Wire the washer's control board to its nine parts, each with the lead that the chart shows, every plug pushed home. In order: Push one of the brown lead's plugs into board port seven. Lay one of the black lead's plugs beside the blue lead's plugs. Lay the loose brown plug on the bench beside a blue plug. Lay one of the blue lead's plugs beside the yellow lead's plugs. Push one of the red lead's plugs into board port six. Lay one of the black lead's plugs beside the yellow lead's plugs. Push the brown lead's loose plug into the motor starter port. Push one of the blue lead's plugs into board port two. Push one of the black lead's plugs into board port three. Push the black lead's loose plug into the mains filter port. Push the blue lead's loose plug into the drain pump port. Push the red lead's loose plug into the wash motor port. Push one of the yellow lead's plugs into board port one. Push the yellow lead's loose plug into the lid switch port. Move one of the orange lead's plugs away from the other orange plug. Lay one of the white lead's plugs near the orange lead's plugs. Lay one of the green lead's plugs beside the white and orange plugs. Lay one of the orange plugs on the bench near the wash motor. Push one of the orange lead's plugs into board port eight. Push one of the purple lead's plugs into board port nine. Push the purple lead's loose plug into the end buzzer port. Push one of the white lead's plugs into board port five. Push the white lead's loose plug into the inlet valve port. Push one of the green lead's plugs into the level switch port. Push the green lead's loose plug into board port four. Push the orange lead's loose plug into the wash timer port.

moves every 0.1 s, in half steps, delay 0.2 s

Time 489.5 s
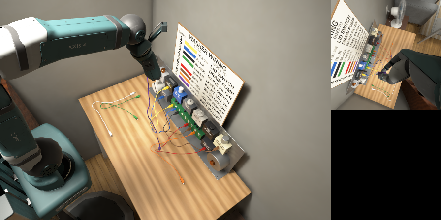C553 R497637404508564576532571437000t516535624i516555626m507544563e416571322

R477528525500492500500
R482530520500494500500
R486532516500494500500
R490532513
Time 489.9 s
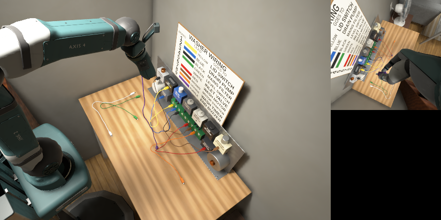C553 R491643409502564577536571440000t516535624i516555626m507544563e417571323

R493534510
R497536507500498500500
R502538501500500500500
R510540493500502500500
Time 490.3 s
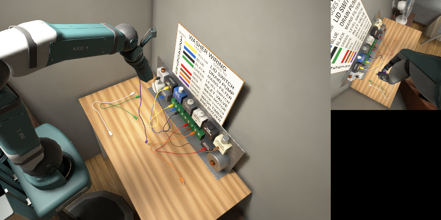C553 R489651412500564577538571441000t516535624i516555626m507544563e419571325

R522538482500508500500
R532538469500512500500
R538534462500514500500
R539534459500514500500
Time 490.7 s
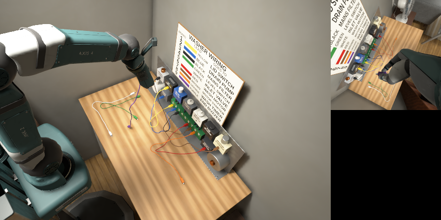C553 R491658411502564577537571440000t516535624i516555626m507544563e421571327

R542532458500514500500
R542534458500514500500
R542536458500514500500
R539538459501512498500
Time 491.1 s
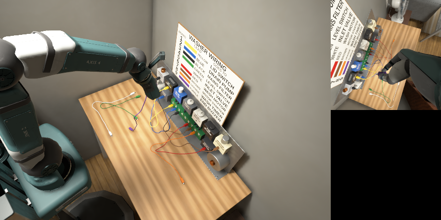C553 R500666403510564576530571436000t516535624i516555626m507544563e425572329

R539544459501512498500
R539550459502514496500
R543564456504516495500
R545578451504518495500
